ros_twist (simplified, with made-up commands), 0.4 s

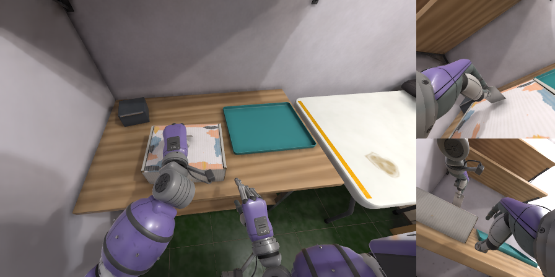R 314 -128 836, 84 11 -54, 55 -4 84, 44, tips 15 6 124, 15 87 125, 6 43 75, -10 40 66. L 500 18 922, 68 -8 -73, -73 -7 -68, 0, tips 15 -40 124, 17 -49 125, 6 -45 64, -10 -42 56. Base. Head -9 52. Camera 151 -11 1334, 61 -9 -78, -15 -99 0

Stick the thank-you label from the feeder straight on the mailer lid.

right_twist: {linear: {x: 0.000, y: 0.000, z: 0.000}, angular: {x: 0.00, y: 0.00, z: 0.00}}
right_gripper: {position: 0.044}
right_thumb: {thumb_x: 0.000, thumb_y: 0.000, thumb_z: 0.000}
right_index: {index_x: 0.000, index_y: 0.000, index_z: 0.000}
right_middle: {middle_x: 0.000, middle_y: 0.000, middle_z: 0.000}
right_ring: {ring_x: 0.000, ring_y: 0.000, ring_z: 0.000}
left_twist: {linear: {x: -0.026, y: 0.003, z: -0.057}, angular: {x: 0.00, y: 0.00, z: 0.00}}
left_gripper: {position: 0.000}
left_thumb: {thumb_x: 0.000, thumb_y: -0.003, thumb_z: -0.003}
left_index: {index_x: 0.001, index_y: 0.003, index_z: -0.001}
left_middle: {middle_x: 0.000, middle_y: 0.000, middle_z: 0.000}
left_ring: {ring_x: 0.000, ring_y: -0.003, ring_z: -0.001}
cmd_vel: {linear: {x: 0.000, y: 0.000}, angular: {z: 0.000}}
head: {pan: 0.00, tilt: 0.00}
